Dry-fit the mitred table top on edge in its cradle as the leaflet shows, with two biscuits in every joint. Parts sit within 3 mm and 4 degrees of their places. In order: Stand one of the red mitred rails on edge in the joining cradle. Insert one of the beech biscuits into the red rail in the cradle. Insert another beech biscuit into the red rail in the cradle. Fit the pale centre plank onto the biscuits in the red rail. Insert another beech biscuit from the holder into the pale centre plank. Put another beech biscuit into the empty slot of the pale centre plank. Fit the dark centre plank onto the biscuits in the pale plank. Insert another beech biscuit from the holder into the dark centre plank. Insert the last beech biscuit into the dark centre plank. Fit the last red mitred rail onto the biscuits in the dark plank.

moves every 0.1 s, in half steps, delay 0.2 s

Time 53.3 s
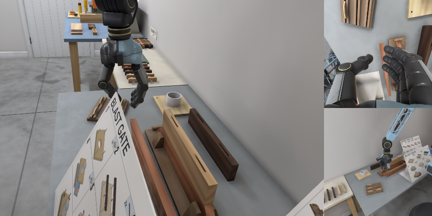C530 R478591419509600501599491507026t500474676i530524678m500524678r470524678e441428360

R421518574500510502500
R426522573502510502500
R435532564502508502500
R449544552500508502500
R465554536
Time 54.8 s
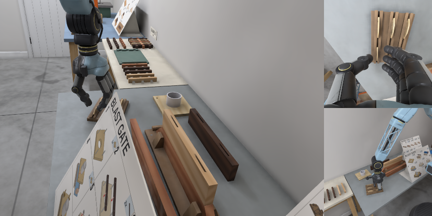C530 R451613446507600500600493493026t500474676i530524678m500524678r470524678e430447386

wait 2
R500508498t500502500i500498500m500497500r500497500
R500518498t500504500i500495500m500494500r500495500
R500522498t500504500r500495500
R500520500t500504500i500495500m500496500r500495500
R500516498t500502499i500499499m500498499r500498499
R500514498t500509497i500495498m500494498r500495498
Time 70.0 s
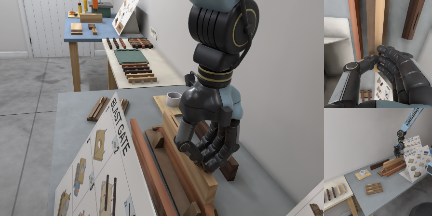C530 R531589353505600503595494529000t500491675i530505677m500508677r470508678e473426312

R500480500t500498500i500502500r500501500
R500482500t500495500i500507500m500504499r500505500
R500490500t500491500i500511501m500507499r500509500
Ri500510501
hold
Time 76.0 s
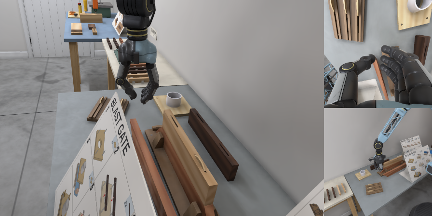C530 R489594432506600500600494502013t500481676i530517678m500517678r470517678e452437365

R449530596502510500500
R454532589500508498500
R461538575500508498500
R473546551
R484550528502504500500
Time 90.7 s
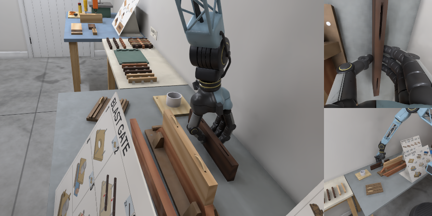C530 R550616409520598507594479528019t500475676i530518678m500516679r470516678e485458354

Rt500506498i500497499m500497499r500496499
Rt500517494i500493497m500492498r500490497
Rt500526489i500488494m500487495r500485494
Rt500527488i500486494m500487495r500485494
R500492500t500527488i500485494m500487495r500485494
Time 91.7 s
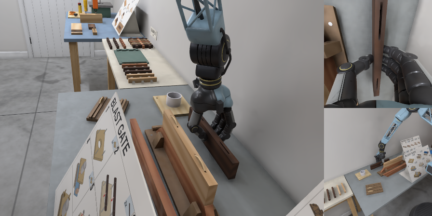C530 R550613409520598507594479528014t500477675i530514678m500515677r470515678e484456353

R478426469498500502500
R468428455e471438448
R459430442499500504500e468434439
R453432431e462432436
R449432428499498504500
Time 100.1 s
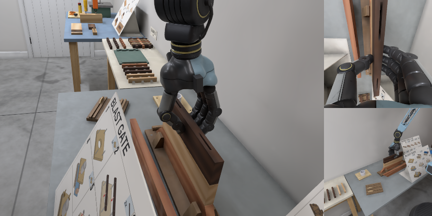C530 R525583374517598506594482529014t500477675i530514678m500515677r470515678e462422325

hold
Ri500501500m500501500r500501500
Rt500499500m500501500r500501500
R500500500t500497500i500503500m500503500r500503500
Rt500497500i500504500m500503500r500503500
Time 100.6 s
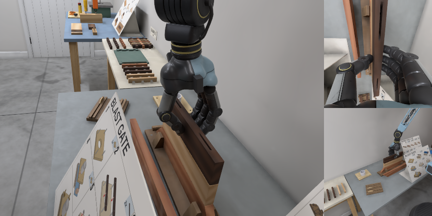C530 R525584374517598506594482529018t500475675i530516678m500517677r470517678e462422325

hold
R498494500i500504500m500504500r500504500
R498482500i500504500r500504500
R500468498t500501500m500503500
R500454498r500502500
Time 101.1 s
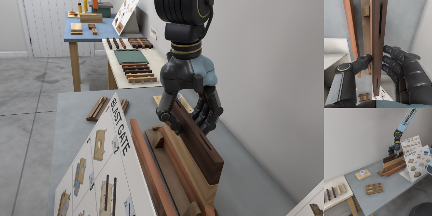C530 R525583374517598506594482529025t500472676i530521678m500521677r470521678e462422325

R500444500i500501500
R500440502m500501500
R497438508
R492436515500502502500
R480440530500504502500
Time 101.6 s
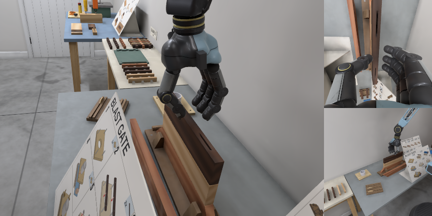C530 R525569374518598506594481529027t500473676i530524678m500523678r470524678e454415318

R467456550500506502500
R452482568500508502500
R447508582499510504500
R441528589499512504500
R439540589499512504500
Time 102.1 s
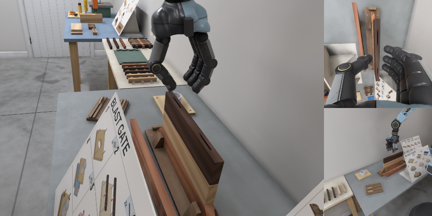C530 R516560387516599505596483523027t500473676i530524678m500524678r470524678e447413322

R438542588499510504500
R439540589499510504500e507528564
R439542589499510504500e507530566
R439544589502510502500e503532567
R439542591502510502500
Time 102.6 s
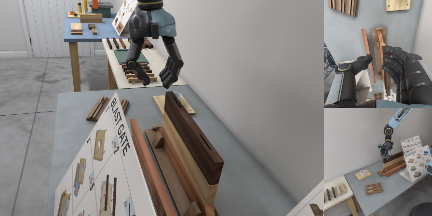C530 R502569408513599503598487514027t500473676i530524678m500524678r470524678e448418336

R438540588502512502500
R439542589501512504500
R439542589501510504500
R439542589501510504500
R439540589500510502500
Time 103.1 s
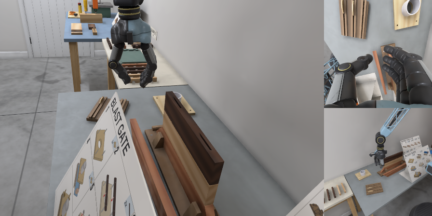C530 R486580431510599502599489504027t500473676i530524678m500524678r470524678e447427354

R440540587500510502500
R440542587502510502500
R445546581501510504500
R452552570502508502500
R462558553502508502500
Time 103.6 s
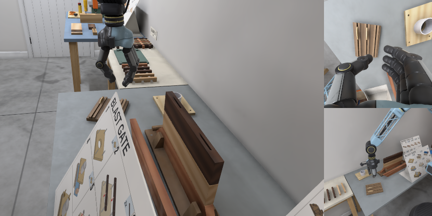C530 R471591453508600501600492496027t500473676i530524678m500524678r470524678e443439373

R473562535
R485560522
R492556511502502500500e509538525
R495546505
R500534500
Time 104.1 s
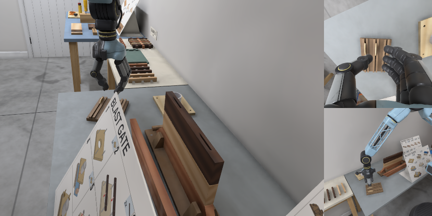C530 R463606464506600500599494491027t500473676i530524678m500524678r470524678e440452386

R500522500
hold
R500502498
hold
hold
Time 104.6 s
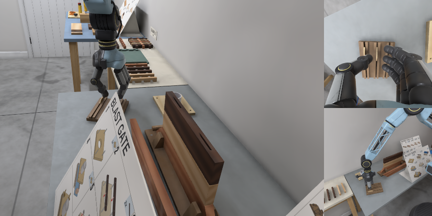C530 R463613465506600501599494490027t500473676i530524678m500524678r470524678e442457389

hold
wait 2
R500508500t500502500i500497500m500498500r500497500
R500518500t500504500i500495500m500496500r500495500
R498522500i500495500r500495500
R498520500t500504501i500495500m500496501r500495500
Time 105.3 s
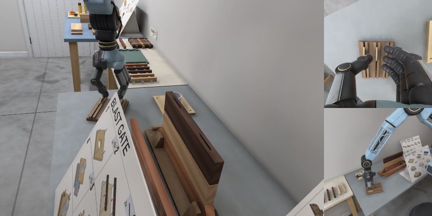C530 R463614465506600501599494490026t500474675i530523678m500523678r470523678e442458389

R500516498t500504501i500497500m500496501r500497500
R500514498t500501500i500499500m500501500r500499500
R500508498t500506498i500496499m500497499r500496499
Rt500502500i500499500m500499500r500499500
hold
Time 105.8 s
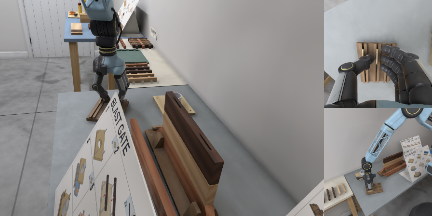C530 R463619465506600501599494490017t500479676i530517678m500519678r470517678e442461391

Ri500501500r500501500
Ri500501500r500501500
hold
Rt500502500i500498500m500498500r500499500
Rt500506500i500495500m500494500r500495500
hold
Rt500501500i500495500m500494500r500495500
R500500500i500495500m500494500r500495500
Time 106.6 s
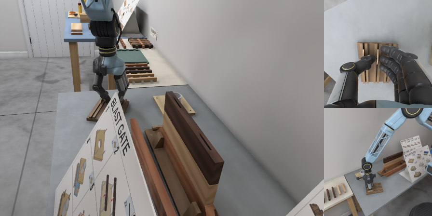C530 R463619465506600501599494490008t500483676i530514678m500515678r470514678e442461392

Ri500495500m500494500r500495500
Rt500502499i500499500m500498499r500499500
Rt500505499m500498499
Ri500500499
Rr500500499
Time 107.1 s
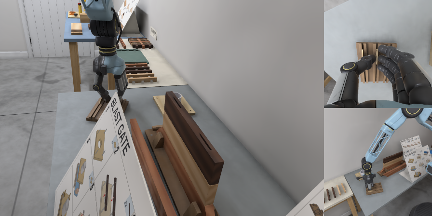C530 R463618465506600501599494490003t500484676i530509678m500510678r470510678e442461391

Rm500498499r500499499
hold
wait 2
R500500498
R500496498
R500492500
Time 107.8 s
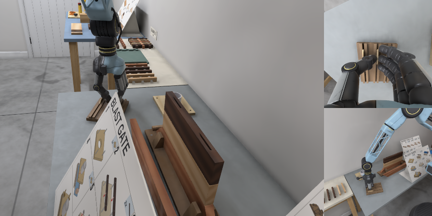C530 R463618465506600501599494490001t500486676i530510678m500510678r470511678e442461391

R500484500
R500476500
R501466496
R503458494
R507450491500498500500
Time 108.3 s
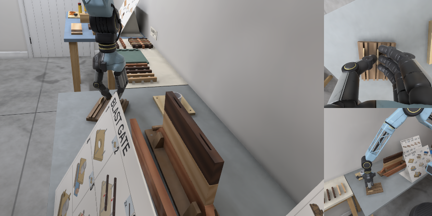C530 R463614464506600501599494490001t500486676i530509677m500510678r470510677e442458389

R512444484
R518442468498496500500
R529442453498496500500
R539448437500494500500
R547456422500492500500
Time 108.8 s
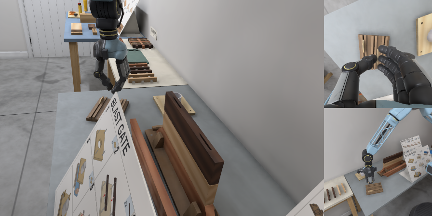C530 R466601460507600501599493492001t500486676i530509677m500510678r470510677e442450383

R552460412500490500500e532450432
R555462411498492500500e532454430
R557462411498492500500
R555464411500490500500
R555462411500490500500
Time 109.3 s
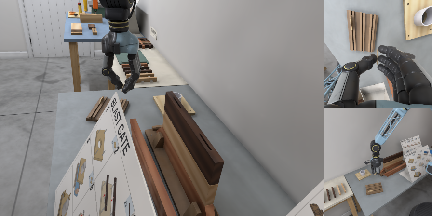C530 R478591439507600502600493499001t500486676i530509677m500510678r470510677e447436367

R555462409498492500500
R557462411498492500500
R555464411498492498500
R555464411500490498500
R555462411500490500500
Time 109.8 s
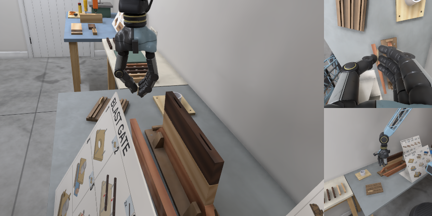C530 R492581417508600502599492507001t500486676i530509677m500510678r470510677e452426349

R557462411498492500500
R555464409498492500500
R553462410500492500500
R555462409500490500500
R557464411498490498500
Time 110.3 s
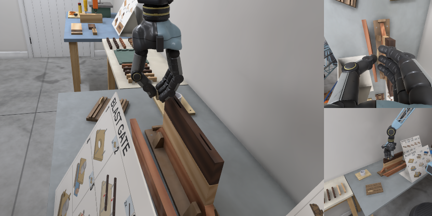C530 R506572394509600503598491516001t500486676i530509677m500510678r470510677e453419331

R554464413498492498500
R552464412498492500500
R555464409500492500500
R554474413500492500500
R549486420500492498500e508496455
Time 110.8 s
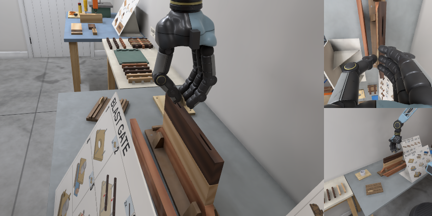C530 R520562371509600503597490523001t500486676i530509677m500510678r470510677e451414315

R539512437498492498500e522506469
R529536453e532514484
R516550474e534520501
R508548489500500500500e531518506
R501536496
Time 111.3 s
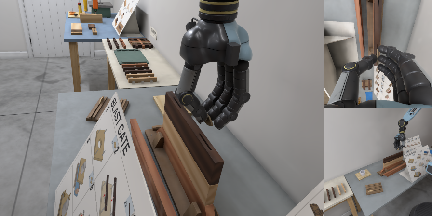C530 R531564354510599504595489529001t500486676i530509677m500510678r470510677e455414305

R500524498
R500512500
R500504500
hold
hold
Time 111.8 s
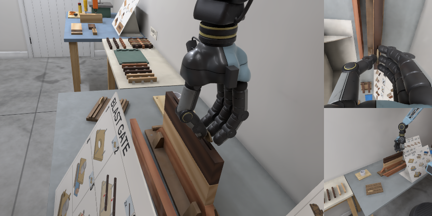C530 R531571353510599504595490529001t500486676i530509677m500510678r470510677e460417307

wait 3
R500502502
R500506502
R500508502
R500508500
R500506500
R500506500
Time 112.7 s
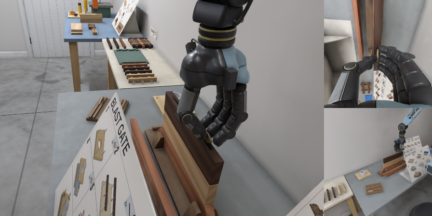C530 R531572354510599504595489529001t500486676i530509677m500510678r470510677e461417307

R500506500
R500506498
hold
hold
R500500500
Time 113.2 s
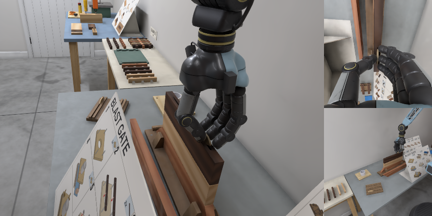C530 R531574354510599504595489529001t500486676i530509677m500510678r470510677e462418308

hold
hold
R500502500
R500506500
hold
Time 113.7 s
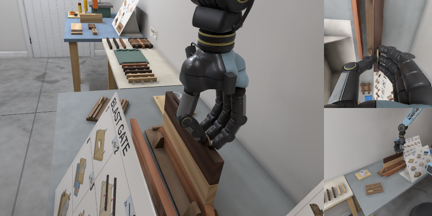C530 R531574354510599504595489529001t500486676i530509677m500510678r470510677e462418308

hold
hold
R500498500t500501500
Rm500499500
Rt500499500m500501500
Ri500501500r500501500
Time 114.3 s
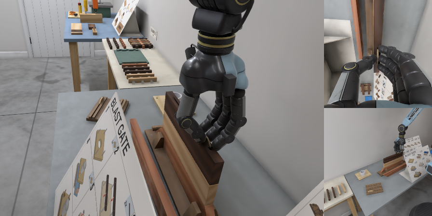C530 R531575354510599504595490529001t500486676i530509677m500510678r470509677e463418308

Rt500499500i500502500m500501500r500502500
Rt500499500m500501500
Rt500497500i500503500m500503500r500503500
Rt500495499i500506500m500506499r500505500
Rt500496500r500505501
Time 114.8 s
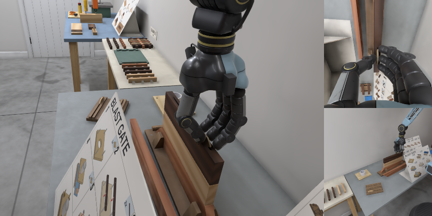C530 R531575354510599504595489529004t500485676i530510677m500512679r470511677e462418308

Ri500505501r500504501
hold
Rr500502500
hold
hold
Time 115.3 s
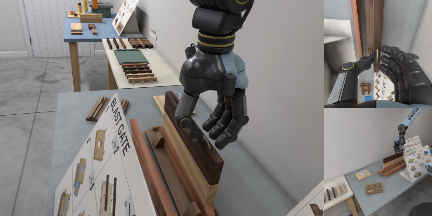C530 R531575354510599504595489529014t500481676i530517678m500517678r470516678e462418308

hold
R500486500
R498470500
R495452505
R488446515500502500500
R475456537500504500500
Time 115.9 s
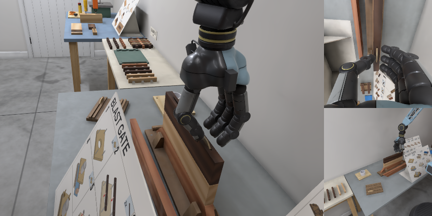C530 R531572354510599504595489529014t500481676i530517678m500518678r470517678e461417307

R457476561500506502500
R445502579500508502500
R439520589500508502500
R437530592500508502500
R435530592500510502500
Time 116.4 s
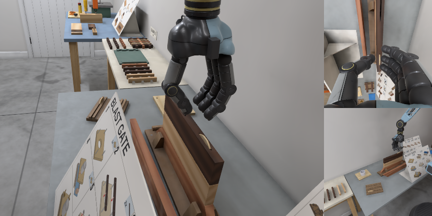C530 R523564365510599504596490525014t500481676i530517678m500518678r470518678e453414311

R435530590500510500500
R435528592500508500500
R435530592502508500500
R437530592502510502500
R435530590502510502500
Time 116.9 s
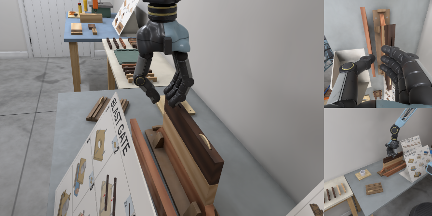C530 R507571388509600502598491517014t500481676i530517678m500518678r470517678e452417327

R435528592500508500500
R435528592500508500500
R435530592500510500500e491528565
R437530590502510502500e491530565
R437530590502508502500e485532569
